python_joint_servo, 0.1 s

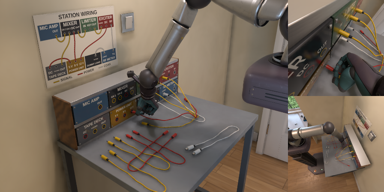R joints 8 79 22 80 84 -36 -7, 633 24 31, 32 34 -89, 12 -94 -31, 0, tips 17 38 107, 19 52 108, 7 45 62, -10 44 55, -22 42 50. Torso joints 849. Base. Camera -76 785 594, 61 -68 -41, -76 -65 -3
arm.servo_j([0.146, 1.386, 0.387, 1.393, 1.469, -0.629, -0.123])
arm.gripper.move(0.000)
arm.move_thumb(0.017, 0.038, 0.107)
arm.move_index(0.019, 0.052, 0.108)
arm.move_middle(0.007, 0.045, 0.062)
arm.move_ring(-0.010, 0.044, 0.055)
arm.move_little(-0.022, 0.042, 0.050)
torso.move(0.849)
base.move(0.000, 0.000, 0.000)

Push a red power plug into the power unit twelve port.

arm.servo_j([0.147, 1.388, 0.389, 1.386, 1.474, -0.631, -0.130])
arm.move_thumb(0.021, 0.059, 0.093)
arm.move_index(0.024, 0.033, 0.093)
arm.move_middle(0.007, 0.045, 0.063)
arm.move_ring(-0.011, 0.044, 0.055)
arm.move_little(-0.021, 0.042, 0.051)
